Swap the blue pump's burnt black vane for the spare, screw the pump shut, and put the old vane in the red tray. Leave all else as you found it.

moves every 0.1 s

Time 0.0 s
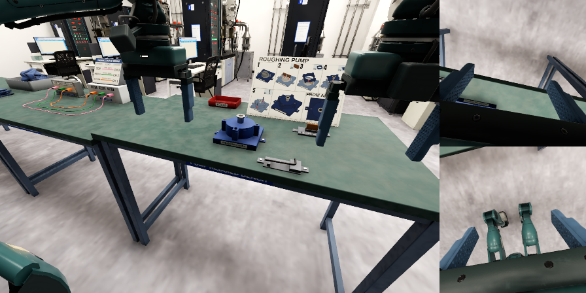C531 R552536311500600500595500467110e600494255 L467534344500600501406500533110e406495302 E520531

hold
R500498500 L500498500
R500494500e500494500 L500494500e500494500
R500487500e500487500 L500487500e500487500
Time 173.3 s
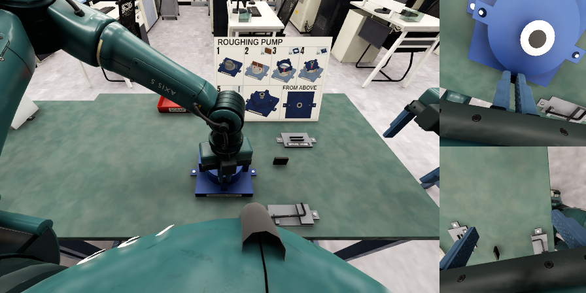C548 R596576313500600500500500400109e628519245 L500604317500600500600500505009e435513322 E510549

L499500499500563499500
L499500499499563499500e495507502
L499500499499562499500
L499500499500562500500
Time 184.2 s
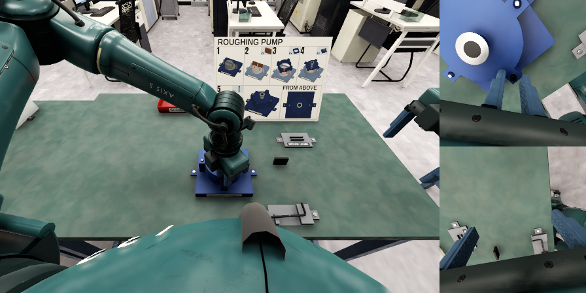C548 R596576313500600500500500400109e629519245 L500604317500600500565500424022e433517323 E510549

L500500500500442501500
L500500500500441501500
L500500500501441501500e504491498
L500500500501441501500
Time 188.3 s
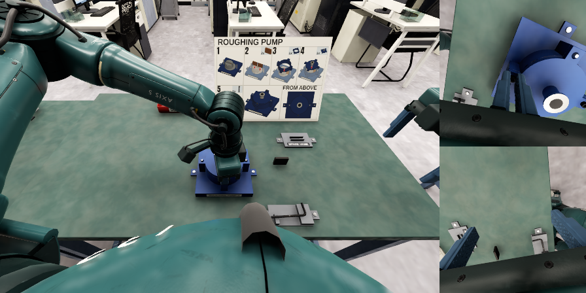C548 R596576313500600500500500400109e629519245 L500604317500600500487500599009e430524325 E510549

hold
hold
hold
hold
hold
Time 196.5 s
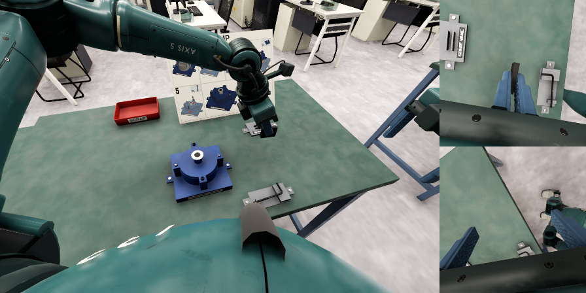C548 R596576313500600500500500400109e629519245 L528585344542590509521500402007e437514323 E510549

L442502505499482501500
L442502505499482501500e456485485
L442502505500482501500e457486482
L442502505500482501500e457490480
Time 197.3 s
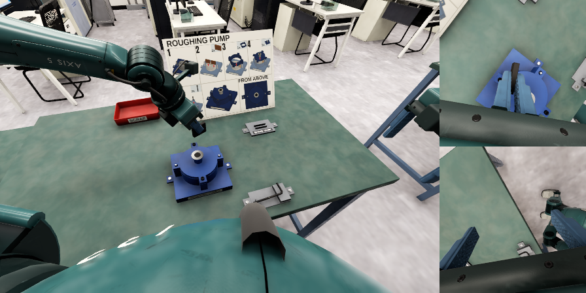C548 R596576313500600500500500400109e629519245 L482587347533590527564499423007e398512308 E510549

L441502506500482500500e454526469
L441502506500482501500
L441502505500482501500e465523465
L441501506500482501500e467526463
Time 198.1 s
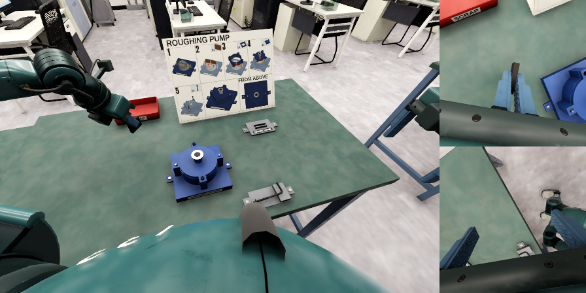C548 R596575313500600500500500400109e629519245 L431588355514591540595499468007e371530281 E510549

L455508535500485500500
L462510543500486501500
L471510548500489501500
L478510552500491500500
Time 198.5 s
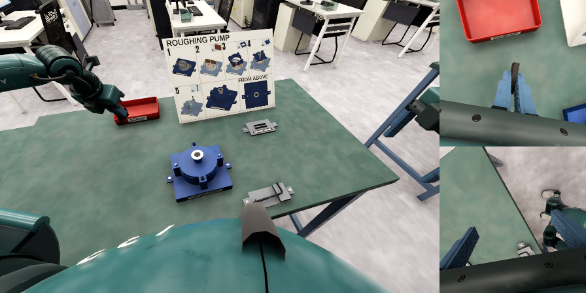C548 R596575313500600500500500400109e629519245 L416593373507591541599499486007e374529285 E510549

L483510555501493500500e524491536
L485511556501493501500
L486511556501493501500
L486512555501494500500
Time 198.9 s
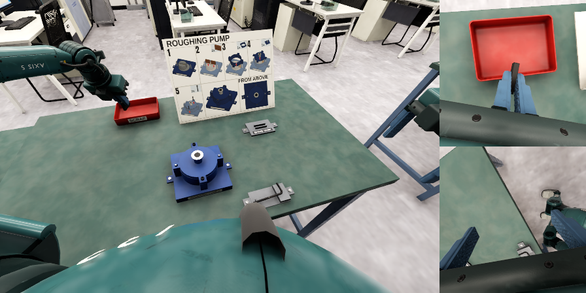C548 R596576313500600500501500400109e629519245 L409598395502591541600500496007e385528301 E510549

L488512550501495500500
L493516534501496500500
L498519516
L500514505
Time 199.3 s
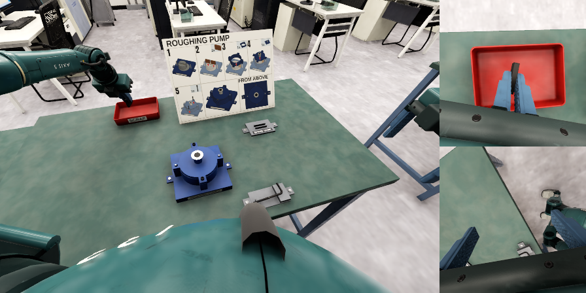C548 R596576313500600500500500400109e629519245 L405604407500591542600500500007e396534312 E510549

hold
L502500501
hold
hold
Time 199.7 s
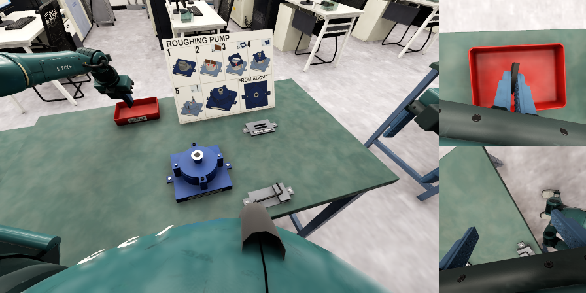C548 R596576313500600500500500400109e629519245 L406605407500591542600499500007e397535312 E510549

hold
L501502491
L502505484
L501512485
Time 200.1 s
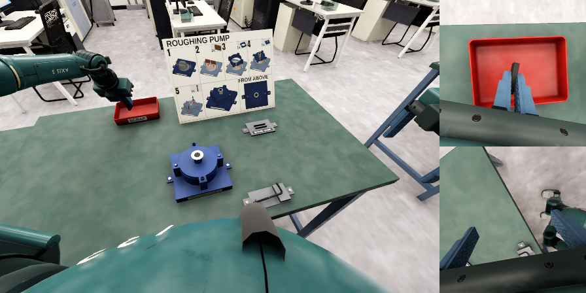C548 R596576313500600500500500400109e629519245 L406606403500591542600500500007e394534310 E510549

L501519492
L500520497500500500500
L500517499
L500512500
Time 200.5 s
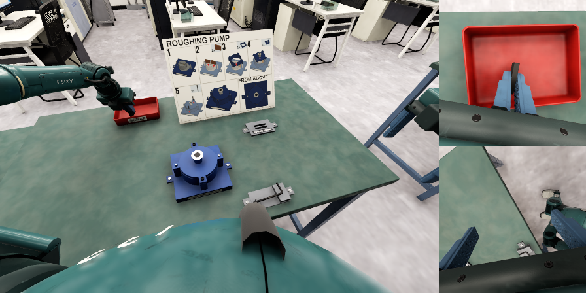C548 R596576313500600500500500400109e629519245 L406614402500591542600500500007e393537310 E510549

L500510500
hold
L500503499
hold
hold
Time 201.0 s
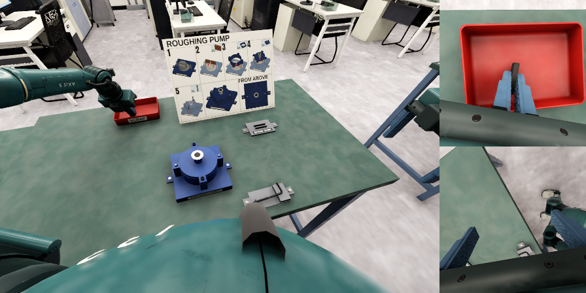C548 R596576313500600500500500400109e629519245 L406615402500590543600500500007e394538310 E510549

L500503499499500500517
hold
hold
hold
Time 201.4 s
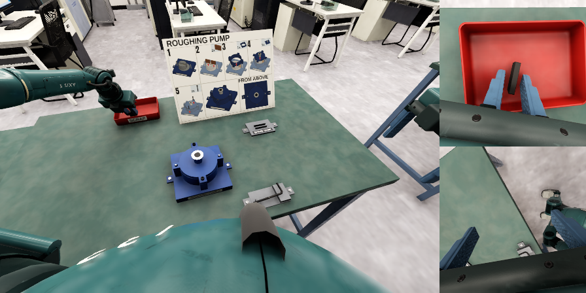C548 R596576313500600500500500400109e629519245 L407616402500591542600500500024e394538310 E510549

hold
hold
L500494498
L500484493
L500473486500500500506
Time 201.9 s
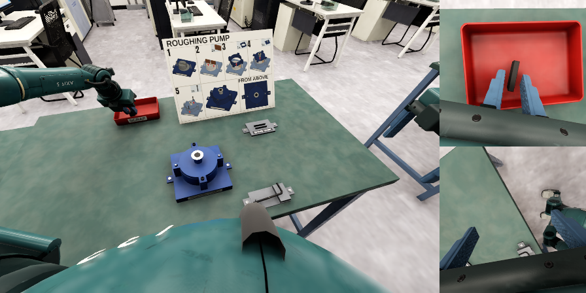C548 R596576313500600500500500400109e629519245 L407613401500591542600500500024e392536309 E510549

L501464479e480477481
L504462471500500500524e476478474
L507464464e473488469
L509468460499500500539e474495467
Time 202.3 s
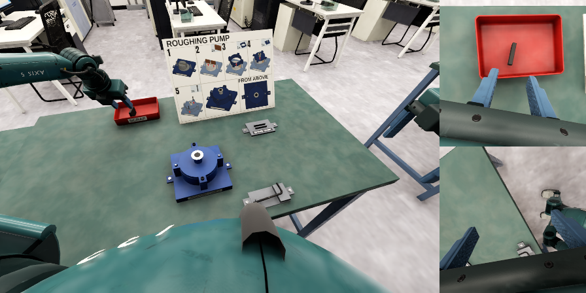C548 R596576313500600500500500400109e629519245 L408598390500590543600500500047e382529298 E510549

L509468459
L510469460499500500540
L510470462500500500534
L508474466500500500535
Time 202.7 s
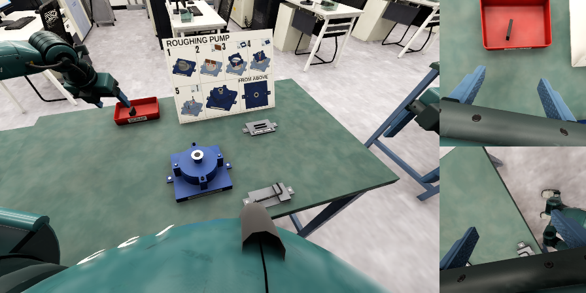C548 R596576313500600500500500400109e629519245 L412587375500590543600500500079e374528285 E510549

L506480473
L504488483
L502495493
hold
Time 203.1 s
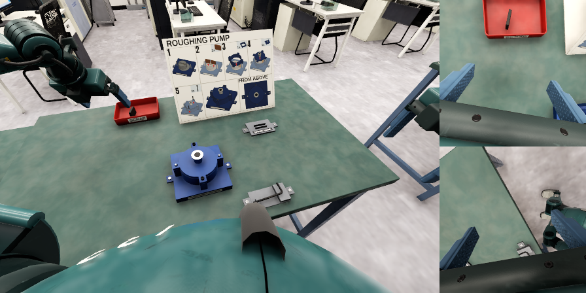C548 R596576313500600500500500400109e629519245 L414579365500590543600500501109e371529280 E510549

L500500500
hold
hold
hold
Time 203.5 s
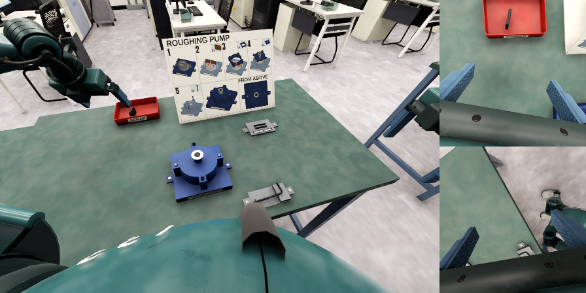C548 R596576313500600500500500400109e629519245 L414579365500590543600500501109e371529280 E510549

hold
hold
hold
hold
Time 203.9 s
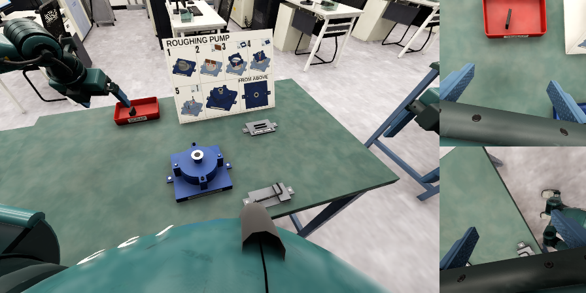C548 R596576313500600500500500400109e629519245 L414579365500590543600500501109e371529280 E510549

done
